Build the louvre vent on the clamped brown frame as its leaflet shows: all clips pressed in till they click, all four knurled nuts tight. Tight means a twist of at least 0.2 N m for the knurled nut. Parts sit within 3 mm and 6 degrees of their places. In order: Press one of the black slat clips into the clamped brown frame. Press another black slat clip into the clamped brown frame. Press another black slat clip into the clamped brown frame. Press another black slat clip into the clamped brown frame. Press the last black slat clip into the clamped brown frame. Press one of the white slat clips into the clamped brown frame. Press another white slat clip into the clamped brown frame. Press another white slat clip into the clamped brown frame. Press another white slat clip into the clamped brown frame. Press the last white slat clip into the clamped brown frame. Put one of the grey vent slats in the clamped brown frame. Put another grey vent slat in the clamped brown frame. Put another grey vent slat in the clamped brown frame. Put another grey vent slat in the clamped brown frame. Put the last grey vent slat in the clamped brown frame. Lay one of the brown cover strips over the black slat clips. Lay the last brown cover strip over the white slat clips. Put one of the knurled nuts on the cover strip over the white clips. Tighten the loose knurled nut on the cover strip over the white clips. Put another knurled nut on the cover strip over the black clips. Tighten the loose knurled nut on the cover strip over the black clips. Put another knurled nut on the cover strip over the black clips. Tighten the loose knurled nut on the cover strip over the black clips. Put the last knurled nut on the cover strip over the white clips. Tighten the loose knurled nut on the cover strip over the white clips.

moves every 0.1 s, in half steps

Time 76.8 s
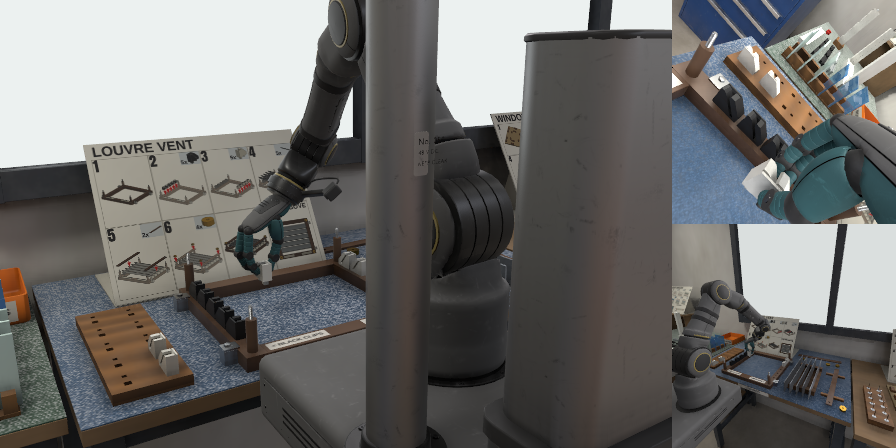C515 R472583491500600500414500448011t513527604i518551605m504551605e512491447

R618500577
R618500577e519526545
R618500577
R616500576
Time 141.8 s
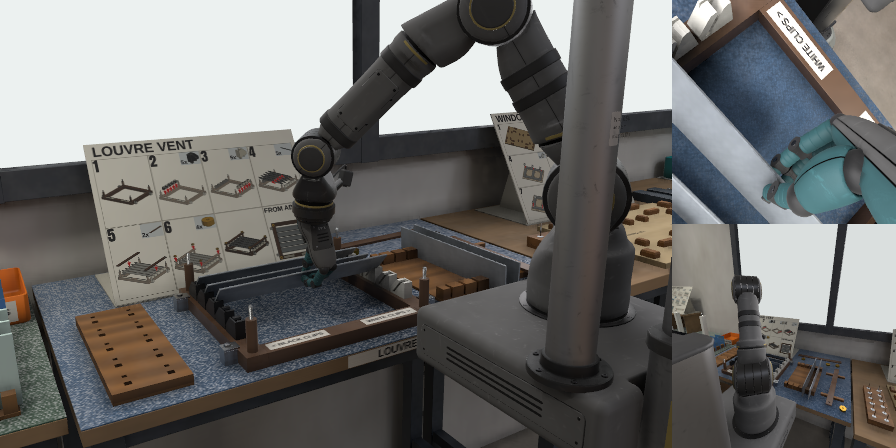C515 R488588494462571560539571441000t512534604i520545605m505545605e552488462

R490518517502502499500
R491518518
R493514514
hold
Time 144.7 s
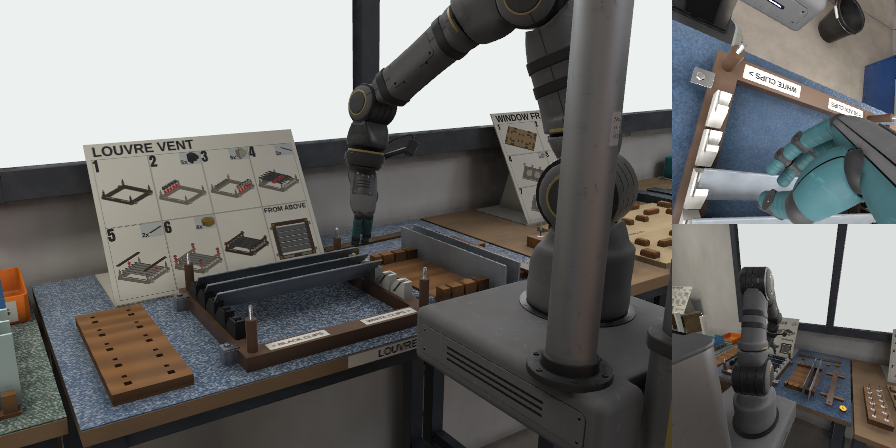C515 R513575510492589546483544412013t512527604i520552605m505552605e566483465

R608498589461568510500
R610500587461568510500
R612506591463568510500e503516554
R616512593463568510500
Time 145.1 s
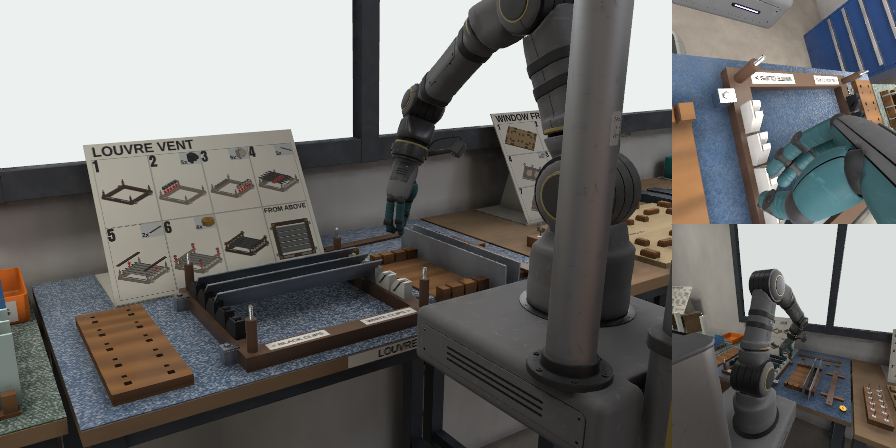C515 R531576524500596526447522418013t512527604i520552605m505552605e569484472

R616518593462568509500
R612522591462566509500
R597524579467560508500
R579526563474550508500
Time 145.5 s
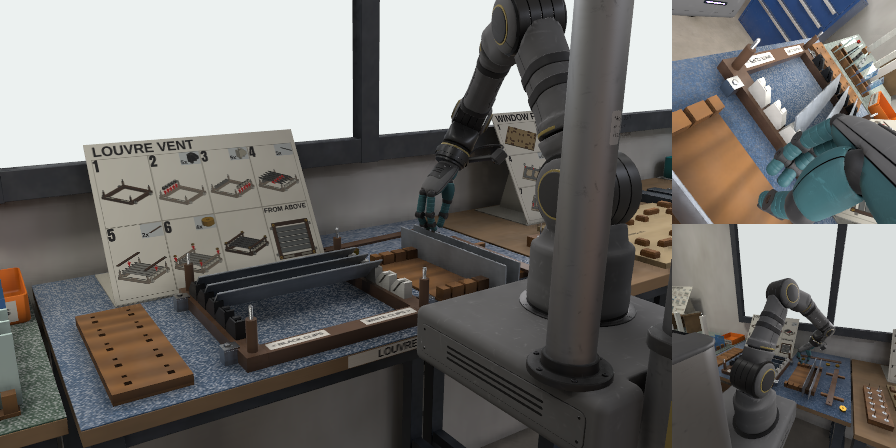C515 R548579537501600505420504440013t512527604i520552605m505552605e569490485

R551528540483532504500
R530530523
R513524508
R505514504
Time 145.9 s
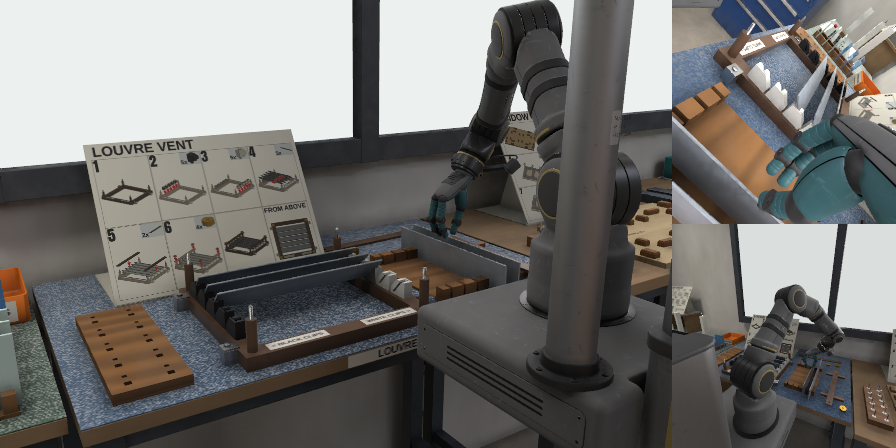C515 R554584541500600500414500448013t512527604i520552605m505552605e571495492

hold
R500500500
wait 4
R499500498
hold
hold
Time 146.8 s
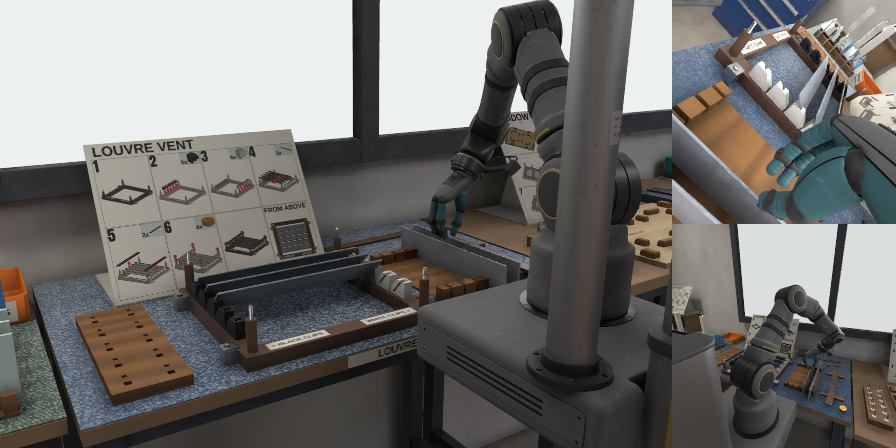C515 R554584541500600500414500448013t512527604i520552605m505552605e571495492

hold
hold
R499510503
R499522503
R501536504
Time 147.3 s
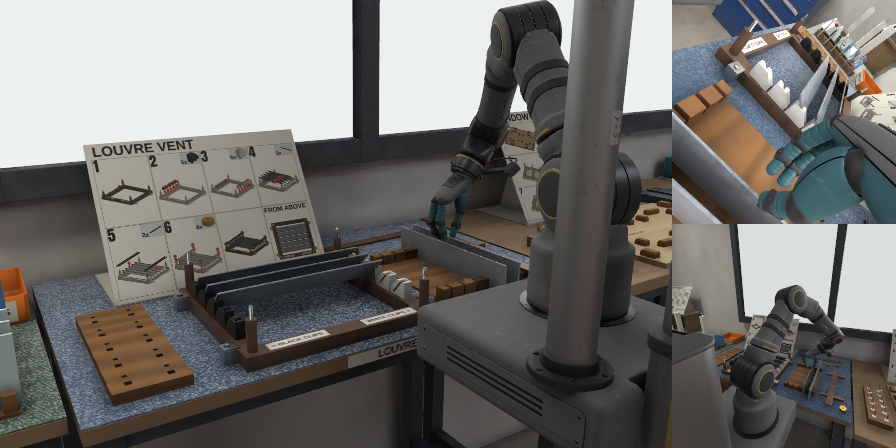C515 R553586541500600500414500448013t512527604i520552605m505552605e571496492

R501542504
R502540503
R501532502t501503500i500498500m500497500
R501520502t501505500i500495500m500495500
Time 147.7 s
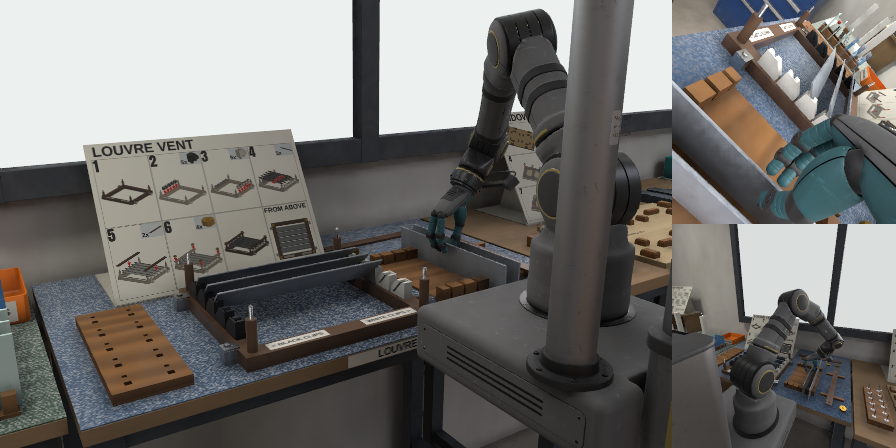C515 R554592542500600500414500448012t512527605i520552605m505552605e570498496

R500510500t500505500m500495500
Rt500505500i500495500m500495500
Rt500499500i500495500m500495500
R500500500i500495500m500495500
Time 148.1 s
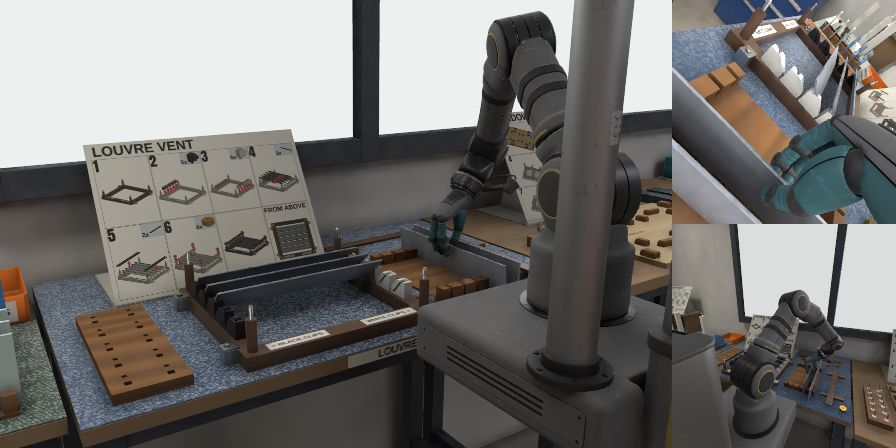C515 R554593542500600500414500448002t512531605i520546606m505545606e570499496

R500498500t500504499i500499499m500499499
R500488500t501509497i499499498m500499498
R501474502t501514495i499497498m500497497
R500454500t501513495i499496498m500495497
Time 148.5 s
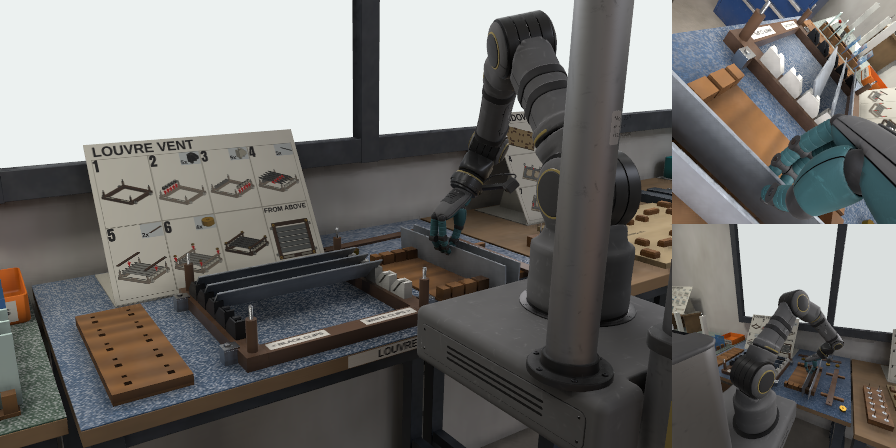C515 R554592542500600500414500448000t513533604i520545604m505545605e571498496

R500434500t501512496
R500408500i499495498e503468462
R498388497500498500500e505464453
R481394479506486498500e501458441
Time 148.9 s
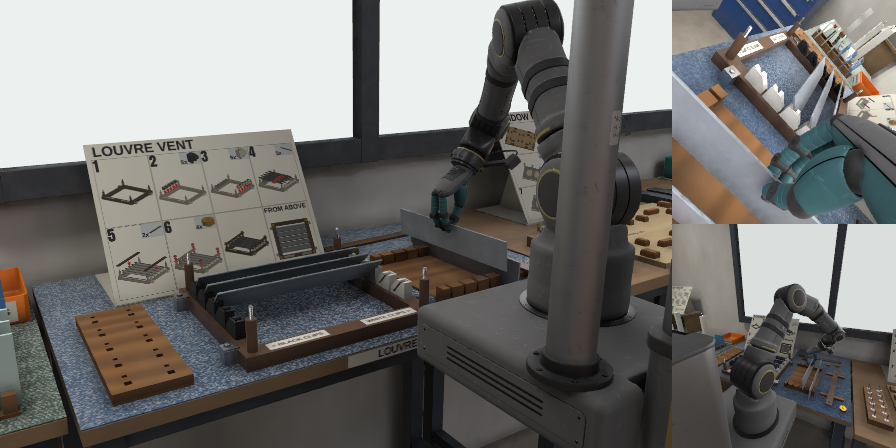C515 R554579542500600500414500448000t513533604i520545604m506545605e571494490

R459418458513470498500
R435452433521454495500
R421478416527442494500
R412492405530436491500
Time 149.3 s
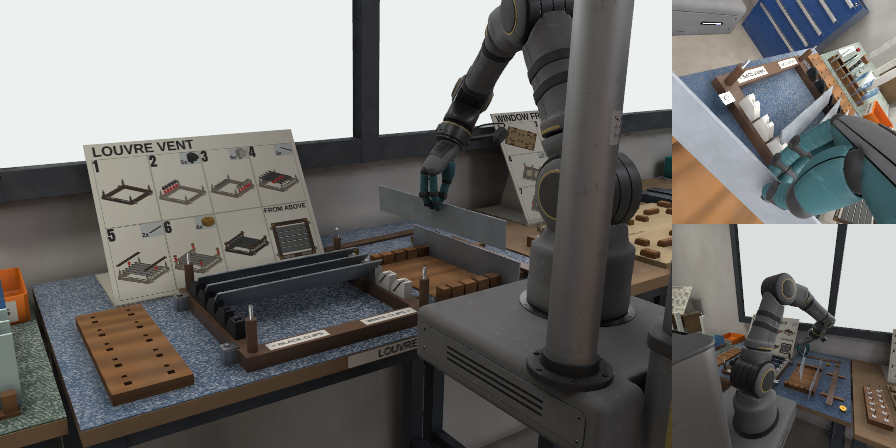C515 R547569535501600509424506435000t513533604i520545605m506545605e571486478

R409498402533432492500
R409500402533432492500
R409502402532432493500
R412502402530432491500
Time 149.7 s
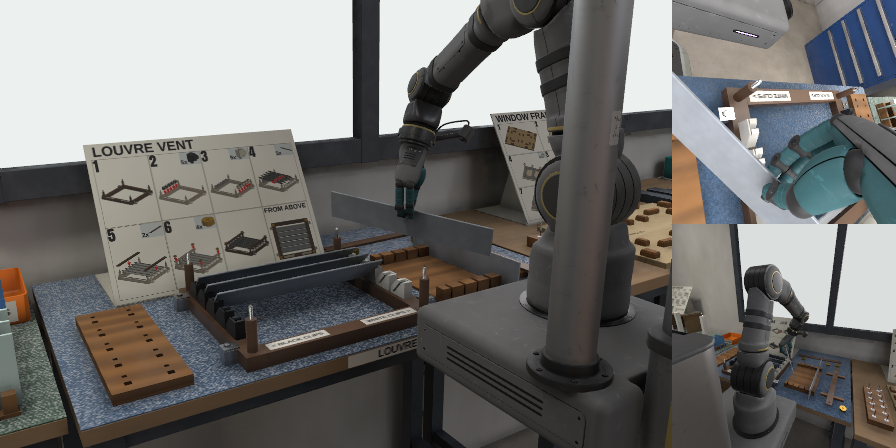C515 R530569517498596530459526413000t513534604i520545605m506545605e572482466

R412502402530432491500
R412502402533432492500
R411502404533432492500
R412502405532432493500
